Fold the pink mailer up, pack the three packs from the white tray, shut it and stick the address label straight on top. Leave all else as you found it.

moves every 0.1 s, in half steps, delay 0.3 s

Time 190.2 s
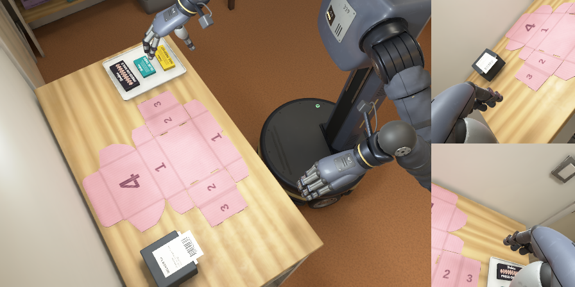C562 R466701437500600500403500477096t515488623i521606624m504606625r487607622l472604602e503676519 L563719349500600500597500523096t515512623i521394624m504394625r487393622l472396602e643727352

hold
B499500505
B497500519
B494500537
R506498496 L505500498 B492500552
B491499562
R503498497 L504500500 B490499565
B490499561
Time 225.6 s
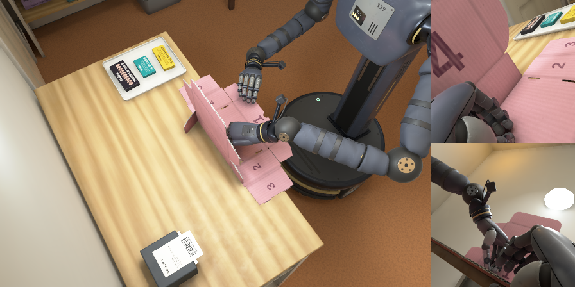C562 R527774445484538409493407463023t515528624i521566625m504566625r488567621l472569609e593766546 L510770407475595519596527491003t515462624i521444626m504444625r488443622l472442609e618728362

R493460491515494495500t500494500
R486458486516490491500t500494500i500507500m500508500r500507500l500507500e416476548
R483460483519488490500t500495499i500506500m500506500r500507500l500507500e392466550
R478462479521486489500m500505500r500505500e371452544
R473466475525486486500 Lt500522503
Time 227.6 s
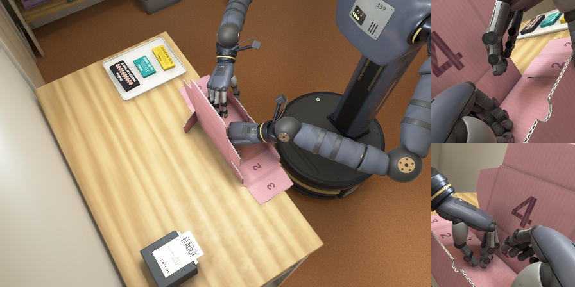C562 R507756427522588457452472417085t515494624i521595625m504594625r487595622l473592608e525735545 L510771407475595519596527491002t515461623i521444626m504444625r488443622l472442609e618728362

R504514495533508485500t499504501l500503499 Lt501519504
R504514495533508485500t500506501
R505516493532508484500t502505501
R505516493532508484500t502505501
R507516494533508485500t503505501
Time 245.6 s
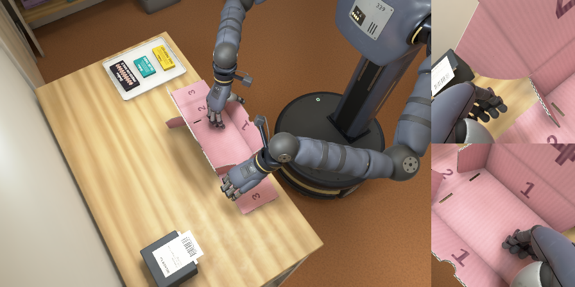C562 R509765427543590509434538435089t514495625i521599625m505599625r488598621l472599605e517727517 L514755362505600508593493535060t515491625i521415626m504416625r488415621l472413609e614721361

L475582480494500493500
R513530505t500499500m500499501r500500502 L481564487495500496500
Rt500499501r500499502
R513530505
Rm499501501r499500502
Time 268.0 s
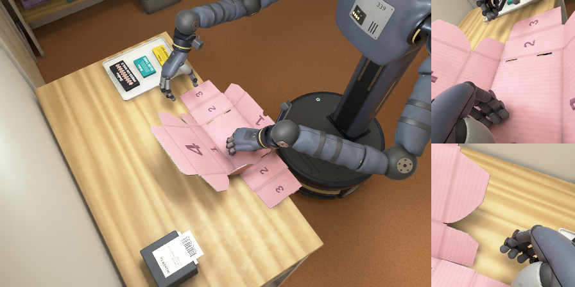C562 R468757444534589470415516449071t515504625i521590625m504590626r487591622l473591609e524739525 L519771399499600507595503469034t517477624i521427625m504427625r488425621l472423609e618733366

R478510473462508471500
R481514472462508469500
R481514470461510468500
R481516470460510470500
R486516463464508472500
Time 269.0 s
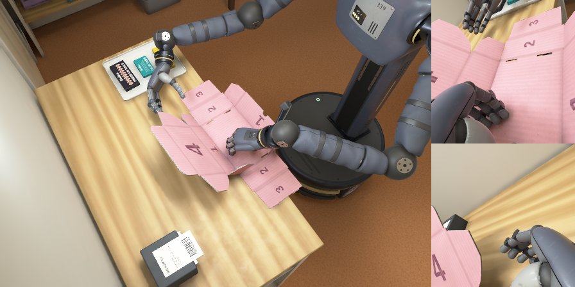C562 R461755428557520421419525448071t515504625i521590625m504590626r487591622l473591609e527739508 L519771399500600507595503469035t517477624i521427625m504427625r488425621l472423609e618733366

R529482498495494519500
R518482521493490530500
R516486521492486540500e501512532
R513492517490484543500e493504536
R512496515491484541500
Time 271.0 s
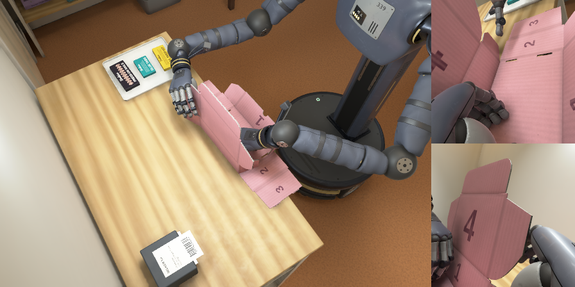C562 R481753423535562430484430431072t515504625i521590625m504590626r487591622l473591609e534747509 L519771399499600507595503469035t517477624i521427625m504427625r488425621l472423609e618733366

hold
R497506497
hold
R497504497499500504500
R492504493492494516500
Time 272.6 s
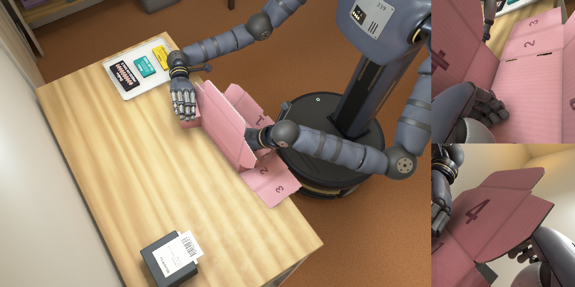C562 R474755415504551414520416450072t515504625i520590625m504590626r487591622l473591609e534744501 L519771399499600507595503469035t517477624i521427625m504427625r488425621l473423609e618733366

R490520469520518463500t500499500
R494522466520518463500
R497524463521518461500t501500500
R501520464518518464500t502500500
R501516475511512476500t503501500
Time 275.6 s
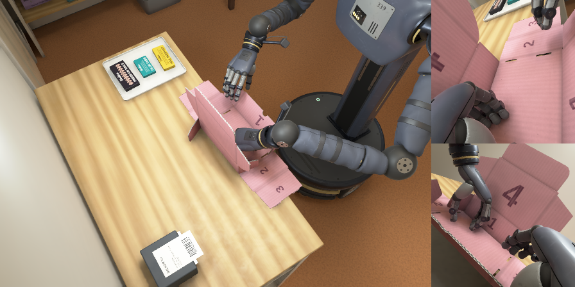C562 R519762443488588454455454424088t515495624i521598625m504598626r487599622l472597606e571765546 L519771399499600507595503469034t517477624i521427625m504427625r488425621l473423609e618733366

R496504500
R496504499
hold
R493500495503500497500
R483490487508500490500
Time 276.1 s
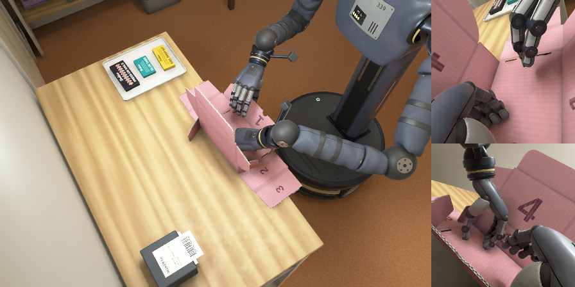C562 R523762431488587453456453424088t515495624i521598625m504598626r487599622l472597606e573768534 L519771399499600507595503469035t517477624i521427625m504427625r488425621l473423609e618733366

R474482478514502484500e437488462
R469486476520504480500e418478457
R466492477525504477500e418472451
R468498477529506474500e417464452
R472504479529508474500t499501500e426462453
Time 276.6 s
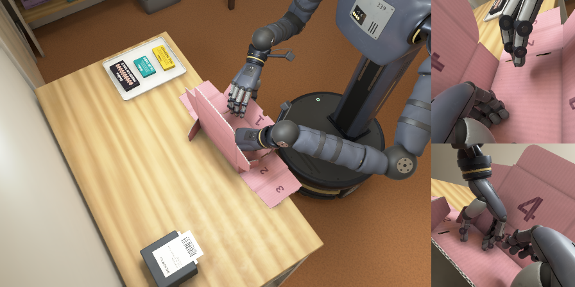C562 R521760429494590458452460422088t515495624i521598625m504598626r487599622l472597606e567766529 L519771399499600507595503469034t517477624i521427625m504427625r488425621l473423609e618733366

R474508484529508474500e437464457
R480512486529506474500e439460464
R483514489529506474500t499502501e449460464
R485514490527506474500e453460466
R492512486527506474500t499503501e451454471
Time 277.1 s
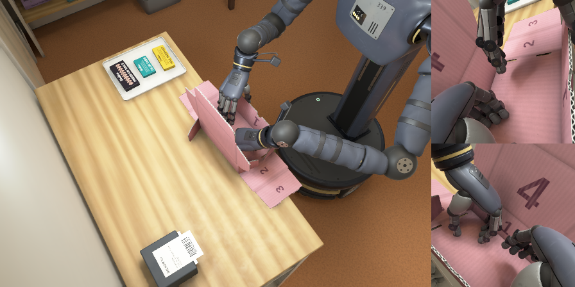C562 R514760425514597482442493419090t516494624i521598625m504598626r487599622l472597606e546757516 L519771399499600507595503469034t517477624i521427625m504427625r488425621l473423609e618733366

R498512489529506474500t499504501e450448475
R500512489529506474500t500505501e452446474
R500516489526508476500e462452475
R496522492516504487500t501505501e478472490
R496526494e490492503
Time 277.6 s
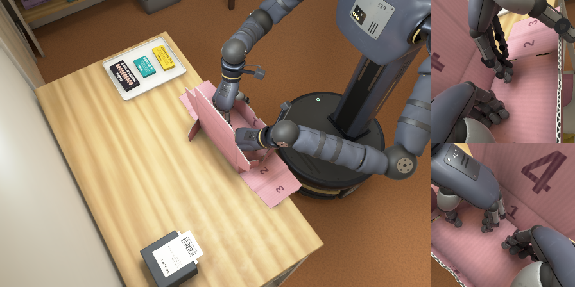C562 R514762424537593506440528425090t514493624i521598625m504598626r487599622l472597606e532745508 L519771399499600507595503469035t517477624i521427625m504427625r488425621l473423609e618732366

R497532497
R497536497t501509502
Rt501511502
R500532500t500513503m500503500r500504500
Rt500514503
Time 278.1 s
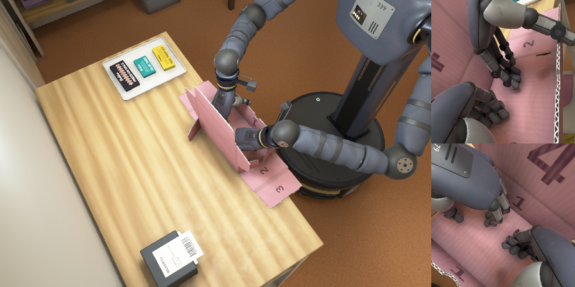C562 R514765423546587515442543431094t515489623i521598625m504598626r488597622l472597606e526738506 L519771399499600507595503469034t516476624i521427625m504426625r488425621l473423609e618733366

Rt500514502m499505499r499506500
Rt500514502r499507500 L502520494i500499500
Rt499514502m499506500 L506474496t499506500i500497500m500498500r500498500l500498500
Rt499513502r498508500 L508422495502500501500t499511501i500494501m500495501r500495500l500495500e503466475
Rm499506500r498510500 L512386492502498507500t500510500i500493500m500493500r500493500l500493500
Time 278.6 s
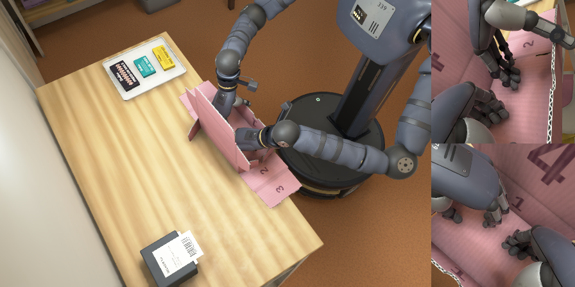C562 R514765423545588514441541431090t516492624i521598625m505596625r488596621l472598606e527739506 L520771399499600507595503469034t516476624i521427625m504426625r488425621l473423609e618733366

Rm499507500r498511499 L522396487501494513500t500507500i500494500m500494500
Rt499512502m499507500r498512499 L536440477503486527500
R502532501m499507500r497512499 L546482468504480540500
Rt499511502r497513498 L554500464507478545500
Rm499507500r497514498 L554504464507478545500
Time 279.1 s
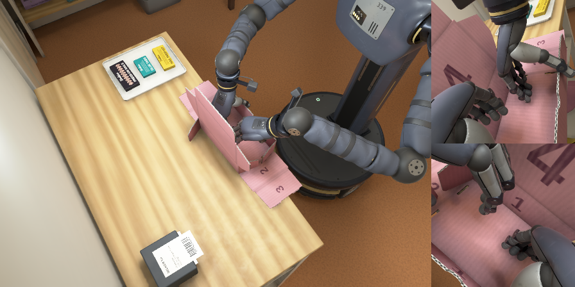C562 R514765423545588514441541431087t515496624i521598625m504597625r488595622l472598606e526738506 L524751398494600507595508471052t515487624i521420625m504419625r488419621l473416609e621726360

Rt500510502m500507500 L550506467507478545500
Rr498515498 L548506469507478545500
Rt500510502m500508500r497515497 L548506469505480544500
R500534500502500494500t500510502r497516497 L547508471504480542500
L547514471506478543500
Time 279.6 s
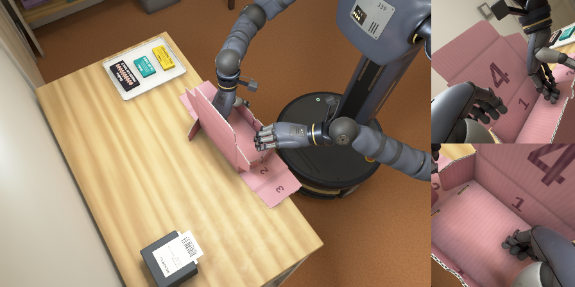C562 R514765423545588515441541431087t515496624i521598625m503598625r488596622l472598606e526738506 L537747390453588506588547491054t515488624i521418625m504418625r488418621l473416609e655731359

Rt500510502r497517496 L550524469503478544500
L557558478498478540500
Rm501508500r497518496 L563594491493478536500
Rt501511502 L563616502491480531500
Rr497518496 L559622507488482526500
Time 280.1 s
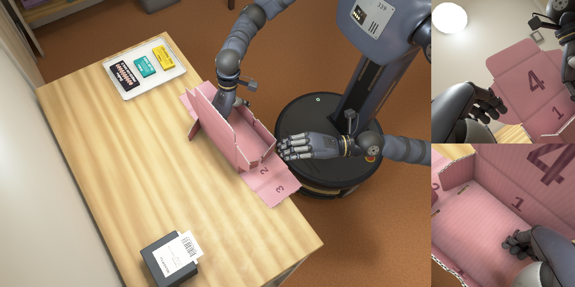C562 R514765423545588514441542431088t514495624i521598625m503598625r488596622l472598606e527738506 L550747383421561498561579508054t515488624i521418625m504418625r488418621l473416609e681746382

Rr497518495 L543628505491486518500
Rr497519495 L523630502496492511500
L487608484
Rm501508499 L457576467
L459542472
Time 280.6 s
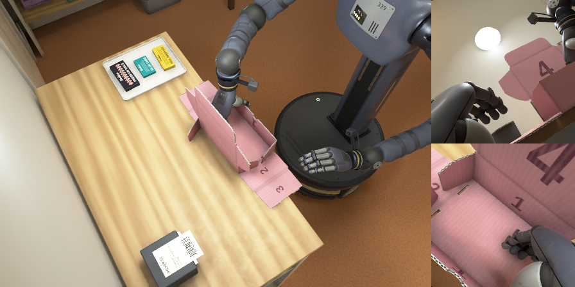C562 R514765423545588514440541431089t515495625i521598625m504599625r488598622l472598606e527739506 L567773383409536479535593508054t515488624i521418625m504418625r488418621l473416609e688758421

Rr496518495
L494508498
Rm500507500 L497506497
Rm500506500
Rr496518496 L493504495
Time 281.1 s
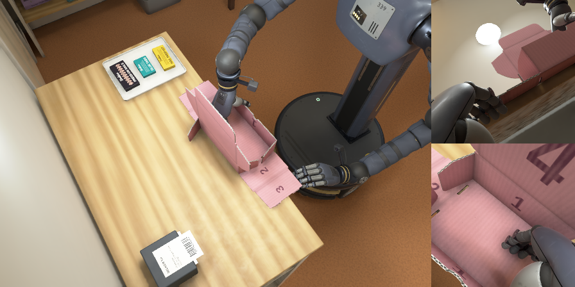C562 R514765423545588514440541431089t515495625i521598625m504599625r488599621l472598606e527739506 L562789379408533478532594508055t515488624i521418625m504418625r488418621l473416609e677763420

L481490487
Rm500506500 L469472476
L473454480
Rt501511501m500505500 L487442489501502498500
L494438493501512498500
L492440493501524496500
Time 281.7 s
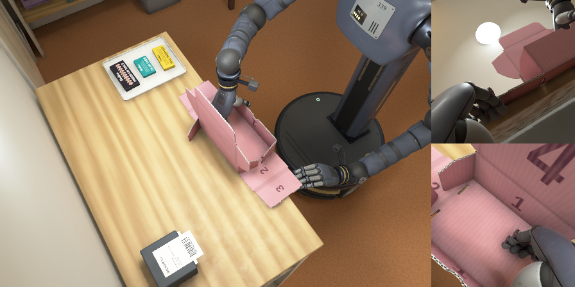C562 R514765423545588514440541431089t515495625i521598625m504600625r487599621l472598606e527739506 L559786376409534478533594508054t515488624i521418625m504418625r488418621l473416609e676764418

Rm500504500r497517496 L489456490500532494500
Rt500508501 L489472490500534494500m500498500e508460403
L489484490501534492500i501499500
Rt499507502m500503500 L487488489499532491500i501498500
Rr497516496 L488488487499532491500m500501500
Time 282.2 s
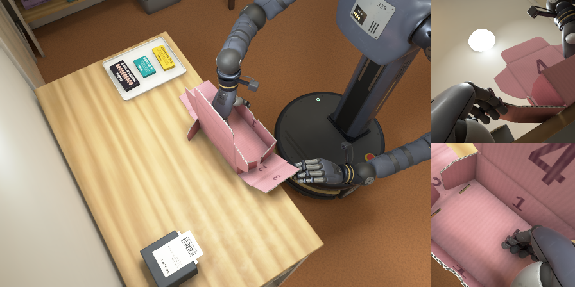C562 R514765423544589514440540431087t516497624i521598625m504600625r487600621l472598606e527739506 L558770375407536492536593502053t515488624i521419625m504419625r488418621l473416609e682757402

Rm500502500 L488490487499534491500m500501500
Rt498508501 L487490489499534491500i500497500
L485488488500532489500
Rm500501501 L479488488498532489500i500496500
L475490487495532490500i499497501
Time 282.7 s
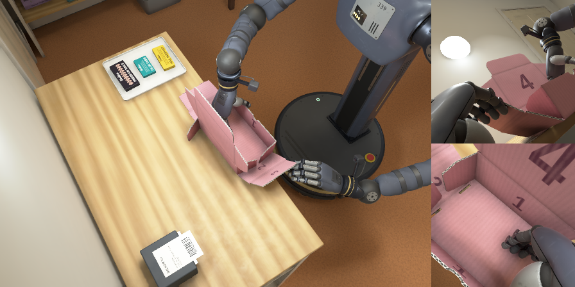C562 R514765423544589514440540431090t516495625i521598625m504600625r487600621l472598606e527739506 L556766374412543521541590489054t515488624i522420625m504418625r488418621l473416609e679745378

Rr498516497 L473492488495532490500
L470492489495532490500
Rt498508502 L470490489495532492500
Rm500501500 L467490490495532492500
Rr498516496 L455486496495532492500i500498499
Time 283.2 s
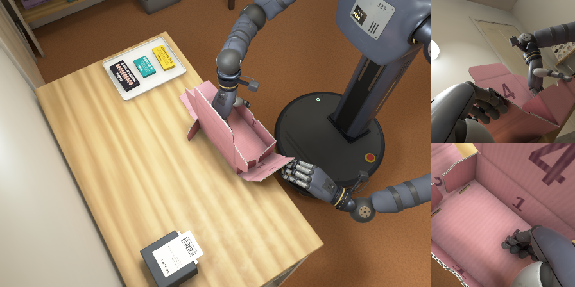C562 R514765423544589514440540431089t516495624i521598625m504600625r487599621l472598606e527739506 L553762373426551544543586473055t515488624i521418626m504418625r488418621l473416609e667735364

L442480506496530492500i500499499
Rt499507501i500499500r499510498l499500500 L444482518500520496500m500499500
Rt500510502i500496501m500499500r500498500l500497501 L454486526500510500500t500501500m500498500r500499500l500499500
Rt500509502r500496500 L464492529502506501500
Rr500496500 L465494532502504501500i501498500m500499500
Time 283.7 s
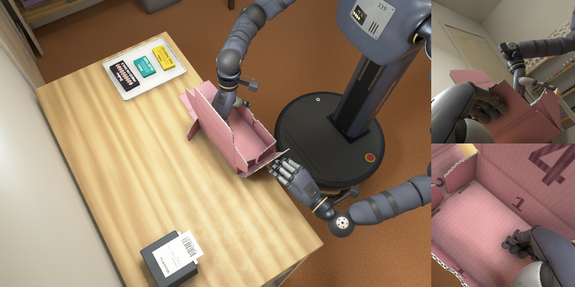C562 R514765423544589514440540431090t515494624i521598625m504600626r487599622l472598606e527739506 L544757373446558561538582456055t515488624i521417625m504419625r488418621l473416609e646732359

Rt499510502 L466502534
L467506537
L470514536495500496500
Rt498510502 L472522535492500493500
Rt498508502i500501500 L481518523
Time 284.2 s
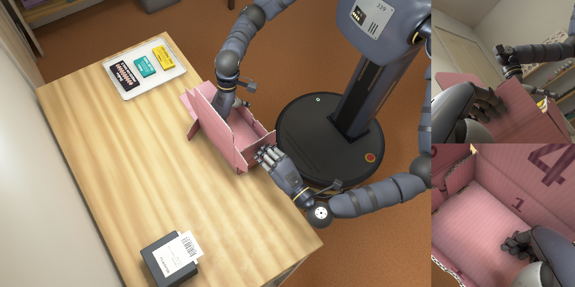C562 R513766422545588514440541431090t517490624i521595626m505596625r488595621l473591608e526738506 L534755382450557565535582455056t515489624i521417625m504417625r487417621l473414609e637733360

Rt498507502i500502500m500503501 L490512509i499500500
Rt498506501i500502499 Li499501500
Rt499508502 L496506499498500499500m500499501
Rt499513503i500498500m499502501
hold
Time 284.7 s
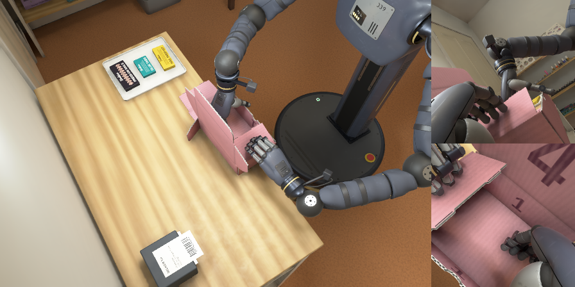C562 R513766422545588514440541431092t516490623i521596626m505597625r488595621l473591608e526738506 L530757388451561563537579452057t515489624i522416625m504418625r487417621l473414609e633734361

Rt498511502i500499500 L494504500497500497500
Rt498509502i500501500m500503501 L484506503489502490500
Rt498507502 L475508506478502483500
Ri500502500 L476508506472500483500
Rt499507502 L485510505469496484500i500501500m500502500l500501500
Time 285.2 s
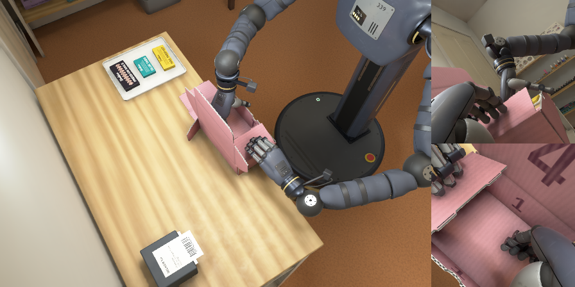C562 R513766422545588514440541431090t517490624i521594626m504597625r488595621l473591608e527738506 L530757388452562562537579451057t515489624i521417625m504417625r487417621l473414609e633733361

Rt498511503i499500500 L490512505468492488500
Rt498515503i500498500m499502501 L490512505467490492500t500498500m500501500r500503500l500504500
L489512502465490496500t500491500i500504500m500502500r500505500l500505500
Ri500498500 L489512502467492498500
L491512501468492501500i500505500r500504500l500503500
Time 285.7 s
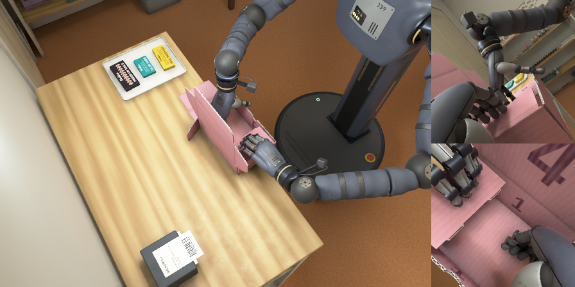C562 R513766422545588514440541431094t517487623i521597626m505597625r488595621l473592608e527738506 L526760390460581543548558434057t515489624i521417625m504417625r487417621l473415609e631725357

L490514498469492503500t499494499i500505500m500502499r500503500l500502500
L491514497470494506500t498494499m500502499l500502500
L491514495472496507500t498494500i500505500m500503500r500502500l500502500
L491514495474496507500r500502500l500502500
L494514493475496510500t499495500i500505500m500502500r500502500l500502500
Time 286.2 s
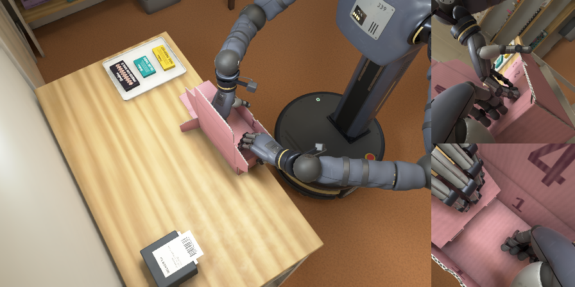C562 R513766422545588514440541431089t517492624i521594626m504597625r488595621l473592608e527739506 L525762389458590512554536424049t516484624i521420625m504419625r488423621l473421609e632717352

Rt498508502i500501500 L495514492477496511500t500495500i499505500m500503500r500503500l500503500
Rt498507502i500502500m500502501 L495514492479496511500i499506500r500503500
Rt498506501 L495512492480498514500t500496499i499506499m500503500r500503500l500503500
Rt499507502i500502500m500503501 L495510490480498514500t500496499i500506499m500503500r500503500l500503500
Ri500501500 L495510490481498510500t500495499i500507499m500503500l500503500
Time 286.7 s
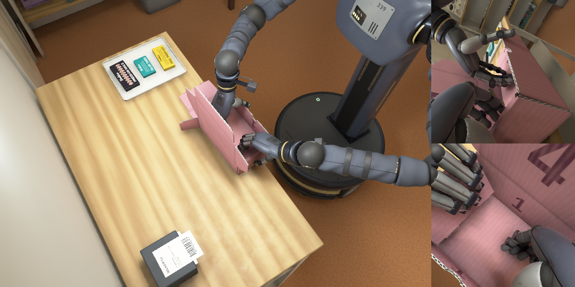C562 R513766422545588514440541431089t517492624i521594626m504597625r488595621l473592608e527739506 L524764388451586489555521419041t515479624i521423625m504423625r488426621l473424609e633711350

Rt498507502 L495508490481498510500t500495499r500502500
Rt498510502i500499500m499502501 L497508490481500510500t500493499m500502500l499502500
Rt498514503i500497500 L498508489484500509500t500492498i500506499m500503499r500502500
L495506490486500508500t500493499i500507499m500503499r500502500l500502500
L497502490492500505500t500494499i500509499m500503499r500502500l500502500
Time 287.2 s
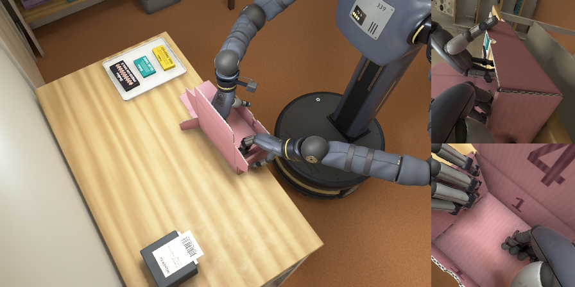C562 R513766422545588514440541431094t517488623i521597626m505597625r488594621l473592608e527739506 L523766386441576473554513417031t516474623i521428625m504427625r488430621l473428609e635713351

L496500492499500504500t500494499i500509499m500503500r500502500l500502500
Rt498510502i500501500 L494496493503498503500t500493499i499509499m500503500r500502500l500502500
Rt498508502i500502500 L494494493503498503500t500492498i499510498m500504500r500503500l500503500
Rt498507502m500503501 L494494493505500504500t499491497i499511497m500504499r500503500l500503500
Rt498506502i500502500 L494494493505502504500t499489497i500512497m500504500r500503500l500504500
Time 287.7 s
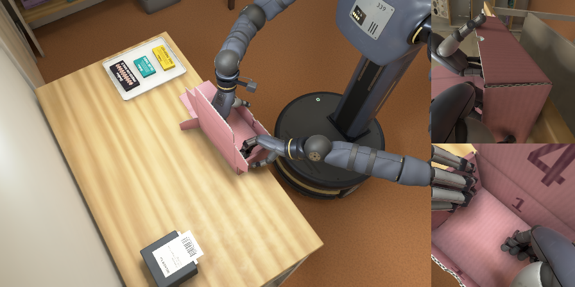C562 R513766422545588514440541431090t517491624i521594626m504597625r488594621l473593608e527739506 L523766384436569466554508416019t516466622i521432625m504431624r488433621l472431609e638717352

L493492495505500504500t499488496i500512496m500504499
Rt498510502 L493492495t499487495i499513496m500504499r500502500
Rt498515503i500497500m499502501 Lt498486495i499515496m500505499r500502500l500502500
Lt498485494
Lt498484494i499515496m500506499r500503499
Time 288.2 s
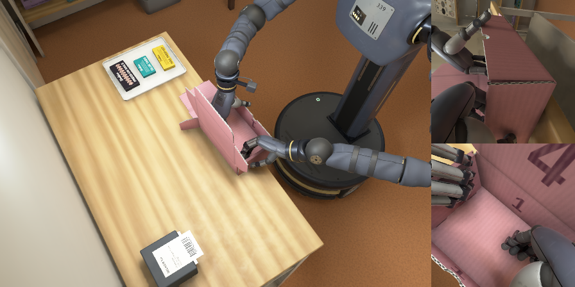C562 R513766422545588514440541431095t517487623i521597626m505597625r488594621l473593608e527739506 L523765383435569469554513417014t518464623i522433625m504435624r488437621l473436609e639716351

Lt498481493i499516495m500506498r500504499l500501500
Lt498480492i499517494m500507497
Lt498478491i499518494m500507497l500501500
hold
Rt498509502i500501500 L497494497502500501500t498476490i498519494m500508497r501504499l500501500
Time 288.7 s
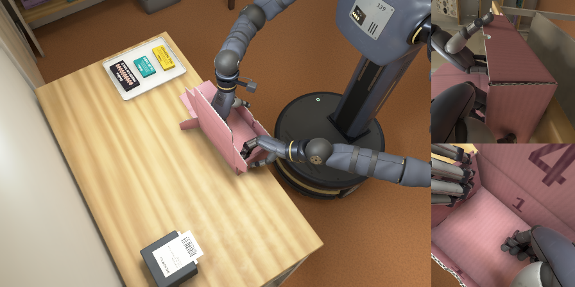C562 R513766422545588514440541431089t518492624i521594626m504597624r488594621l473593608e527739506 L523765383434569469554514417013t518464623i522435625m504436625r487438621l473438609e639716351

Rt498507502i500502500 L497490497t498475489
Rt498506502m500503501 L495486496503500503500t499474488i498519493m501509497l500501500
Ri500502500 L495484496505500504500t499473488i499520493m501509497r500505498l500502500
Rt498508502 L495484496505500504500t499472487m501509497
Rt498513503i500499500m499503501 Lt499471486i499519493m500510497r500506498
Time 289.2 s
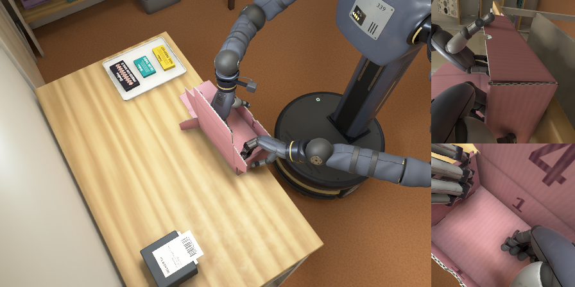C562 R513766422545588514440541431090t517491624i521595626m504596624r488594621l473593608e527739506 L523764383435569469554514417011t517463623i521437625m504437624r488439622l473439609e639716351

Rt499515503i500497500m499502501 Lt499470485i498518492m500510496l500502500
Lt499470484i498516493m500509496r501508497
Lt499469484m500510496l500502500
L496492499t500468483i500517493
Lt500467482i500518492m500511495
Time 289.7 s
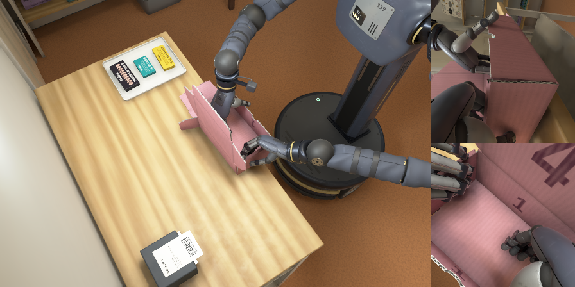C562 R513765422544589513440540431091t516490623i521594626m505596624r488594621l473593608e526738506 L523763383433569471553517417004t517461623i521443624m504440624r487438622l473442609e639715351

L496496499500500500500t501465481i499519492m501512495l500501500
Ri500501500 L496506500494500498500
Rt499509502i500502500m499503501 L496514500491500495500t500467482i500518492
Rt498507502 L495518502490498492500t500469484i503517493m500510495
Rt498506502i500502500 L495518502491498495500t499473487i502514494m500508496r501505498
Rt497506501m500503501 L497522503495500496500t497479491i499510496m500506497r500504499e492506504
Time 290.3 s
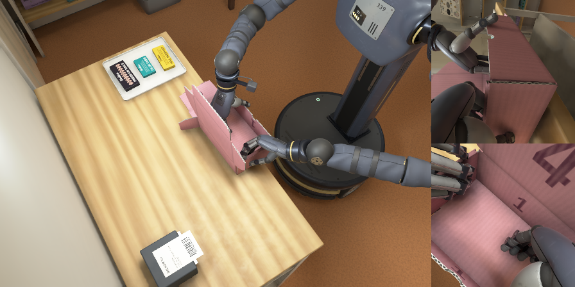C562 R513765422544589513440540431089t517491624i521594626m504596624r488594621l473593608e526739506 L523763383434569470553514416003t516461623i517443624m505441625r487439622l473444609e639715351

Rt498506501 L497530501t497483493i499508497m500505498r500503499e495504502
Rt498508502 L497534501t497486495i500506498m500504499r500502499e496510505
L498540499t498487495l500501500e498512506
R504530506t498505501 L496544500t501484495i500507498
Rt498506501 L496544499t502490497i500504499m500502499r500501500
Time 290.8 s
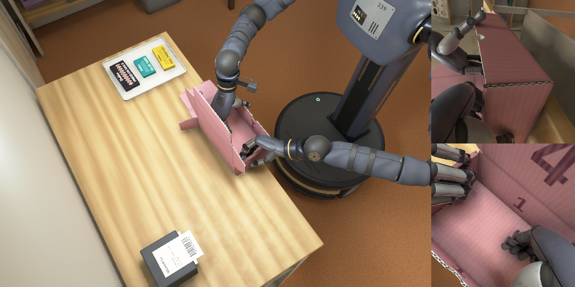C562 R513766422544589514440541431091t517491624i521597626m504598624r488595621l473593608e527738506 L522765383436568465554507416004t514462623i521443625m505442624r487441621l473444609e637717352

R505530504t498509501i500498500m500500501 L497542497t503498500i499500500m500499500r500500501l502501500
Rt498507501i500499500 L497538497t504499500i500499500
Rt498505501m500501502 L497540497r500499500
Rt497502501i500501500 L500538496m500501500r500501500
Ri500502500 Lm500501500
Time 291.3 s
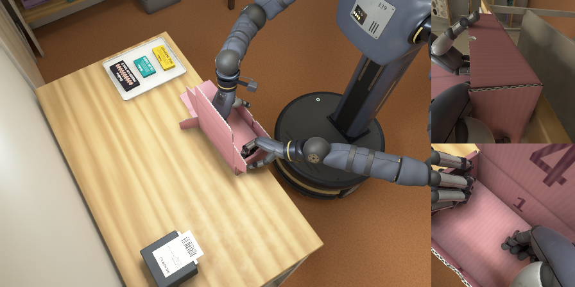C562 R513766422544589513440540431089t518493624i521596626m504598624r488595621l473593608e527739506 L522768383435568465554508416005t508464623i521444625m504443624r488441621l470442610e637719353

Rt497502501 Lt504495499r500501500l501501499
Lt505494499
Rt498507501i500498500 Lt505493499
Rt498513502i500496500m500499501 L498534495t505493498
Rt498520503i500493501m500497502 Lt505492498l501502500
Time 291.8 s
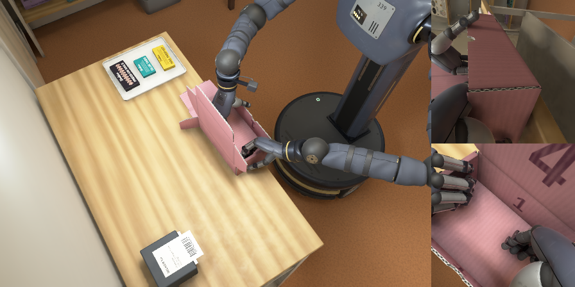C562 R513766422544589513440540431093t517490624i521598626m504599624r488595621l473593608e527739506 L522769384437570466554508416008t510466624i521443625m504443624r488442621l471442610e636718353

R504510508504502495500t498517502l500502499 L500530496t506500498i500493500m500493500r500493500l502495500
R504460518498506499500t498506501i500502500m500501501r500504501l500505498 L500524496t507511499i500484500m500485500r500484500l504481499
R495412532486512508500t498493499i500501499m499495500r500498500l499500500 L499514497500500500500t507520500i500479501m500480501r500480500l503476499
R484394549478516520500l499500500 L501506498t504520500m500484501l500485500
R478420564476524523500t500492498l500498501 L503484499501500498500t499511501r500492500l499491500
R476466572477536521500t500510501i500497500m500498500 L506446500505500487500t497503501l499497500e491452484
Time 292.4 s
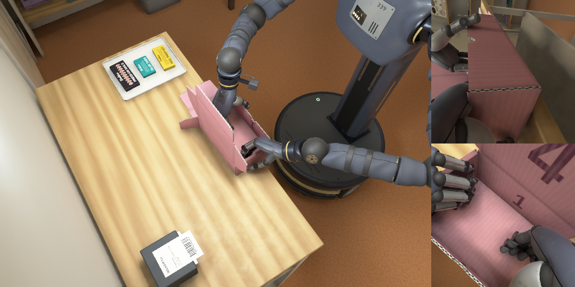C562 R514762424544589512438540432073t516506626i521591627m504597626r488595622l473594607e526739508 L522769384437570466554508416016t515468623i521437625m504436624r488435621l472436610e636718352

R475502574480544520500t500499499i500500499 L508418503512500474500t497500501i500499500e480424478
R474520576482546521500t500502499 L509416505516500463500
R478540564483540517500t500499499i500501500 L503434514520500456500
R485582539490526511500t500503499 L488458527525500456500
R493598519496512505500t500511501i500494501m500497500 L475480540527500457500
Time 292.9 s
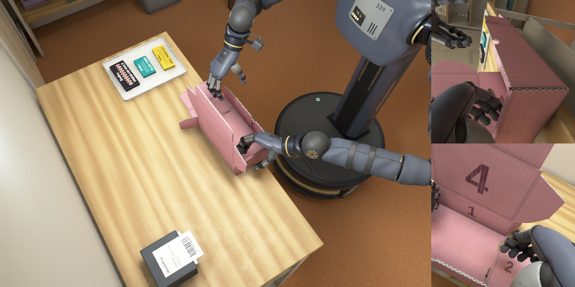C562 R507747440524595483416512448075t515501626i521590626m504592625r488593622l472594607e527742528 L523759384445578470555507417050t516486624i521421626m504421625r488420621l472418609e634709349

R498562506t500501500i500499500m501500500 L468492546529498457500
Rt500499500i500501500m500501500 L467506548525498460500
R500502500 L475536540521498467500
L483572528515498478500
L491600514508498490500
